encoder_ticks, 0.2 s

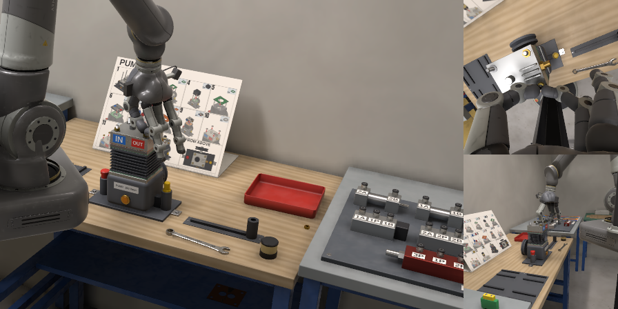R joints -17 1 11 133 -2 45 83, 390 210 1001, 6 15 -99, 28 -95 -13, 1, tips 0 -13 157, 30 100 174, 0 11 159, -30 100 173. Torso joints 748. Base. Camera -183 -1186 1596, 47 79 -39, 88 -47 9
1855,2059,2176,3563,2020,2564,2998,1,0,-13,157,30,100,174,0,11,159,-30,100,173,748,0,0,2048

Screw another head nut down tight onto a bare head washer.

1853,2057,2171,3568,2028,2557,3271,0,0,-12,156,30,105,171,0,7,158,-30,105,171,747,0,0,2048
